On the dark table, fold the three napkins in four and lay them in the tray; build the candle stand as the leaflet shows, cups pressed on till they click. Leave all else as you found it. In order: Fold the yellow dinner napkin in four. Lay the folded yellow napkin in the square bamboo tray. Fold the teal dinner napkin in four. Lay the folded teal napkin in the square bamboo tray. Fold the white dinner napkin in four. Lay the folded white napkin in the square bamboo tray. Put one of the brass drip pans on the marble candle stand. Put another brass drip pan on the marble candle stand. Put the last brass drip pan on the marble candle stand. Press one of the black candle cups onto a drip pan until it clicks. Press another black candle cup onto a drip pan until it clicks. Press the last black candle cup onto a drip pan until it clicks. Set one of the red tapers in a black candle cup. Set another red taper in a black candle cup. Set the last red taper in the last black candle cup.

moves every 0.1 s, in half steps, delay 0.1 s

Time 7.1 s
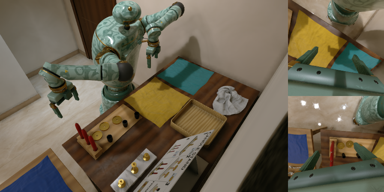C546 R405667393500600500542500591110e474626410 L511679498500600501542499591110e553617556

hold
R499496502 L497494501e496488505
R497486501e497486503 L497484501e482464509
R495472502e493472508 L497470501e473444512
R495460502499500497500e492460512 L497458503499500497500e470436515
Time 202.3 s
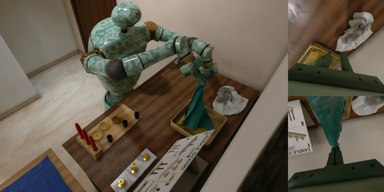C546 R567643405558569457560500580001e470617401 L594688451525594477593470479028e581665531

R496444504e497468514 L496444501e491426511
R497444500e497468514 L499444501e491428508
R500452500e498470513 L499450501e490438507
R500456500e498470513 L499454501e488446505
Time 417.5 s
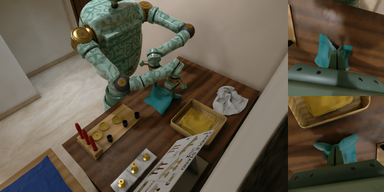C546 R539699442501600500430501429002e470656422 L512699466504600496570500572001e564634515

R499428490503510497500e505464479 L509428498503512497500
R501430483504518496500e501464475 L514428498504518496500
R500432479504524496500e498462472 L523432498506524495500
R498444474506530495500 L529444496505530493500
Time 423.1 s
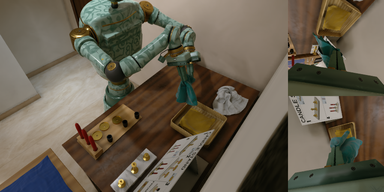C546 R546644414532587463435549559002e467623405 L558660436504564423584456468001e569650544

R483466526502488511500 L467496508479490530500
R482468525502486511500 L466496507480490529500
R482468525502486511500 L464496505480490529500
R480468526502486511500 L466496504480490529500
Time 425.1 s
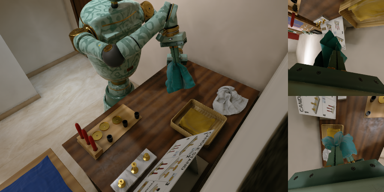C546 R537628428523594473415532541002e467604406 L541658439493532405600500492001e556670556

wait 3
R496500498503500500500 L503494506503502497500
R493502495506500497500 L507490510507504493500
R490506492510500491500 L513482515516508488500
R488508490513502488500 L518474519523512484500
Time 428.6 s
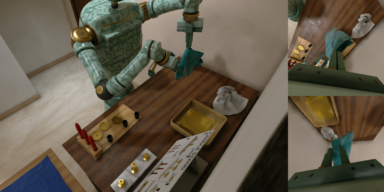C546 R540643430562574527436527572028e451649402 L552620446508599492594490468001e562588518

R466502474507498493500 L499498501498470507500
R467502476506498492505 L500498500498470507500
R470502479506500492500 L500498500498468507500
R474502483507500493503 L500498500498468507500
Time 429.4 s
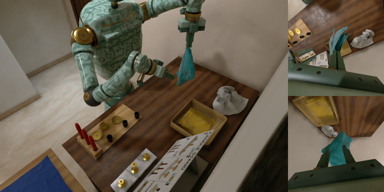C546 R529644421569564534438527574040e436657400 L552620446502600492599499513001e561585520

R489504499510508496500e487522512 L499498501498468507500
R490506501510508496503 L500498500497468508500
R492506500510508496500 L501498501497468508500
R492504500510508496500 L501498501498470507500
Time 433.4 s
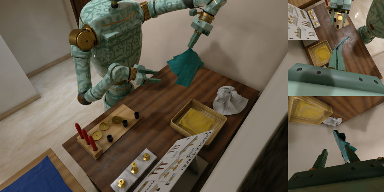C546 R517654432593531519480500598056e413686428 L553621447459589479483515597001e568593528

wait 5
R506506503500500500497e508508512
R515516505500500500489
R529530508
R541538512500500500491
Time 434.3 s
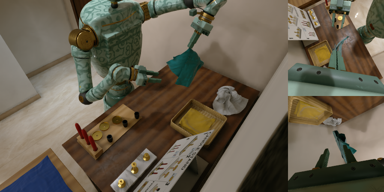C546 R519655433593531519480500598045e415688430 L553621447459589479483515597001e568593528

R549540512
R553538514500500500492
R556534514
R557530513500500500496e544508530
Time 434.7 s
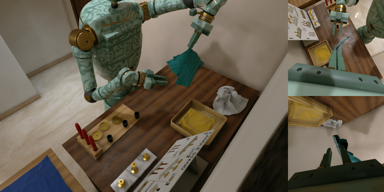C546 R529664435593531520479500598028e421690437 L553621447459589479483515597001e568593528

R557526513
R555522512
R541514509
R525506507
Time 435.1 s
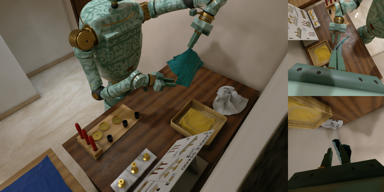C546 R542670438593531520479500598024e430691442 L553621447459589479483515597001e568593528

R511500503
hold
R500500500
hold
R500498500500500500488
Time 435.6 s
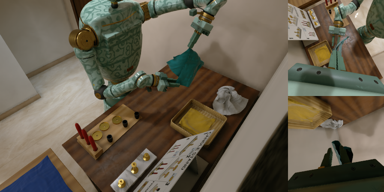C546 R545671439593531520479500598024e433691443 L553621447459589479483515597001e568593528

hold
hold
R499500501
R499500501500500500494
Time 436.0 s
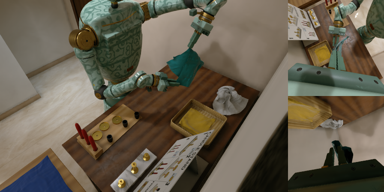C546 R545671439593531520479500598012e433691443 L553621447459589479483515597001e568593528

R499500501500500500494
R499500501500500500495
hold
R500498500
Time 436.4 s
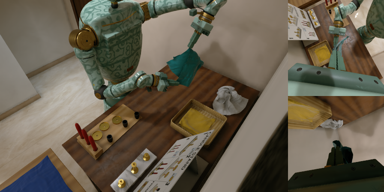C546 R545671439593531520479500598002e433691443 L553621447459589479483515597001e568593528

hold
hold
hold
R493488495498502504500 L499498501499500499500
R485474489495502510500 L499498501497502497500
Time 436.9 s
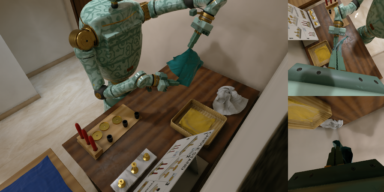C546 R545671439593532519479500598002e433691443 L553621447459589479483515597001e568593528

R474454480491500517500 L498498504497508494500
R467438473486500523500e531464433 L498498504495510491500
R463432471485500528500e540450420 L499498501493512490500
R464428473486500529500e544434409 L498498504495512488500
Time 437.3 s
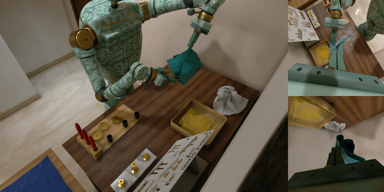C546 R539660434588546515480505598002e437686433 L553621447463590478489519598001e568592529

R469430475484500530500e544416406 L498498504495512488500
R471432477486502529500e541406411 L498496504495514488500
R475432479493514522500e532410425 L500498506496514490500
R480432481504524516500e525414439 L498498504496512490500
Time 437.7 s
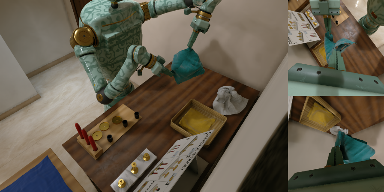C546 R533646428576564507481511598002e446670414 L553621448468592478501523597001e568592529

R482436484509530510500e518416448 L498496504493512490500
R484438485511532509500e513412452 L498496504493514490500
R485438487511532509500e509404457 L501498504495514488500
R485438487511532509500e506400462 L500498503495512488500
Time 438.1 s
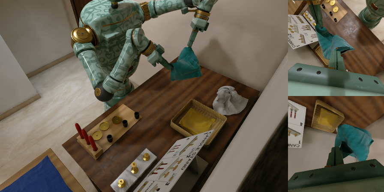C546 R529632425571570495503504600002e450651402 L553621449473594477513527595001e569592530

R485440487511534509500e504400469 L498496504493512490500
R486442488511534509500 L498496504493514490500
R489444491511532509500 L500498506495514488500
R489446491511532509500 L498498504495512488500
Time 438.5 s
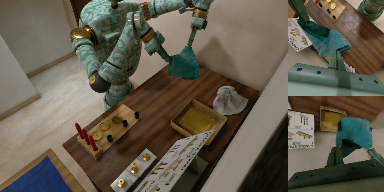C546 R526620421563576483528498596002e451629395 L553620449478594475524530592001e569593531

R488448492511532509500 L498498504495512488500
R489450494511532509500 L500496503495514488500
R492454497511530509500e499420511 L498498504495514491500
R493458498510528508500e499430514 L498498504495512491500
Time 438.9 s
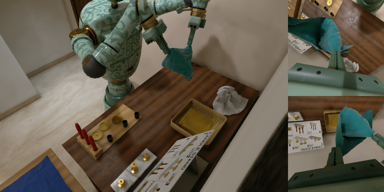C546 R524609419553581475551493586002e449608394 L553620450484595474536531588001e569593532

R494470500505522506500e502446514 L500498503496508493500
R494480500504516504500 L499498501497504494521
hold
R500496500
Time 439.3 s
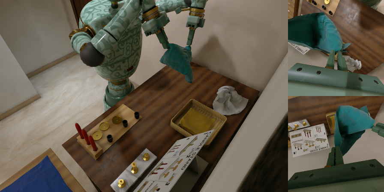C546 R523603419545585472564492577002e449596397 L553620450487595472542531585022e570593533

L499498501
hold
hold
hold
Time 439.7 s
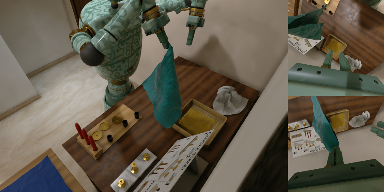C546 R523603419545585472564492577002e449595397 L553620450487595472542531585022e570593533

hold
L503500503500504497500
L504500507499510493505
L508502512496516484500
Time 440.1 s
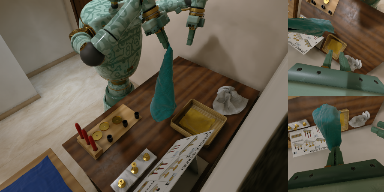C546 R523603419545585472563492577002e449595397 L553620451488595472544530584022e570593533

L511504515497522479508
L509506516497524476500
L506508513496526474503
L504512507493526474500
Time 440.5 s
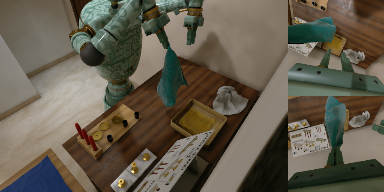C546 R523603419545585472563492577002e449595397 L555621454498595470562524575035e571594535

L500514503490526477500
L497516503485526478500e512538513
L494522500484526479503
L493528498482526481500
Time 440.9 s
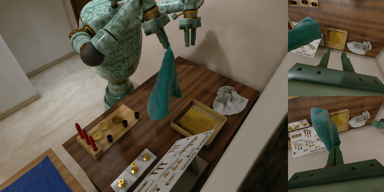C546 R523603419545585472563492577002e449595397 L555624454508592461579518558038e573600538

L492532497482526481500
L489536497484526479500
L487538495484526479504
L486540497482526481500
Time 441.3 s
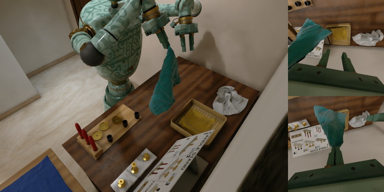C546 R523603419545585472563492577002e449595397 L553632453512584447591511539042e576611542

L485542498484526482500
L485542498484528482500
L483540496481526482500
L480542496477520486500
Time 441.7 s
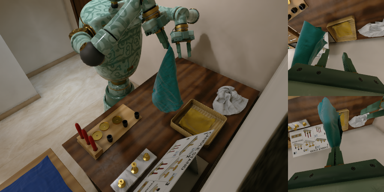C546 R523603419545585472563492577002e449595397 L550641452511575434598502519042e576624547

L478542496471514492500
L472544496465510497500
L468544497463508498500
L465544497465508497500
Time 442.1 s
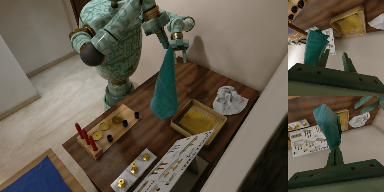C546 R523603419545585472563492577002e449595397 L544650451507557418600500508042e573640556

L466540496468508497500
L473530497475506499500
L482520501483504499500
hold
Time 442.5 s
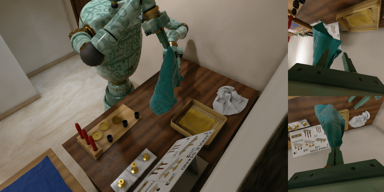C546 R523603419545585472563492577002e449595397 L538658451503538408600500503042e566655564

L497502500
L500500500
hold
hold
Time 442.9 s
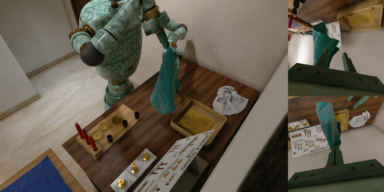C546 R523603419545585472563492577002e449595397 L537658451502537407600500503042e565657566

hold
hold
hold
hold
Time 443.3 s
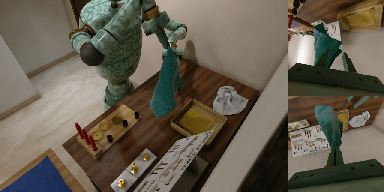C546 R523603419545585472563492577002e449595397 L537658451502537407600500503042e565657566

hold
hold
hold
hold
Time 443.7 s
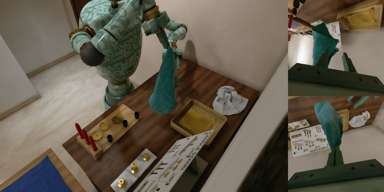C546 R523603419545585472563492577002e449595397 L537658451502537407600500503042e565657566

hold
hold
hold
hold
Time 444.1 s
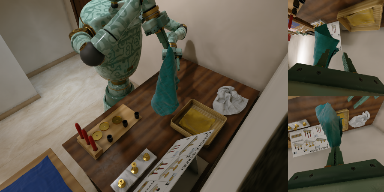C546 R523603419545585472563492577002e449595397 L537658451502537407600500503042e565657566

hold
hold
hold
hold
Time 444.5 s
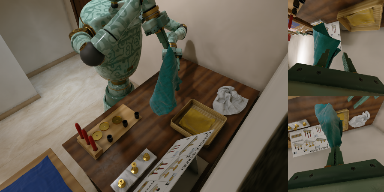C546 R523603419545585472563492577002e449595397 L537658451502537407600500503042e565657566

hold
hold
hold
hold
